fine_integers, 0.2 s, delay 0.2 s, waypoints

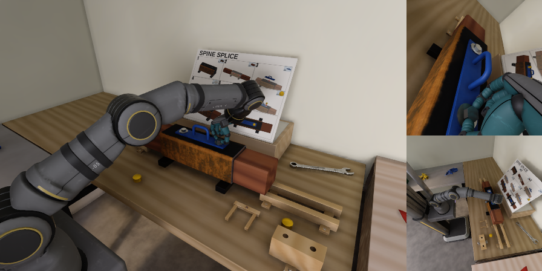R 598 -77 952, 0 0 -100, 35 94 0, 9, tips 14 24 91, 15 54 91, 5 37 62. Base. Camera 18 -418 1348, 72 50 -48, 57 -82 -2
59789,-7695,95161,5656,30898,-30,873,1423,2380,9056,1465,5364,9142,502,3662,6214,0,0,0

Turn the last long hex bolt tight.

59801,-7669,95028,9226,30008,46,0,1507,2889,8842,1607,4796,8927,502,3663,5918,23,18,1
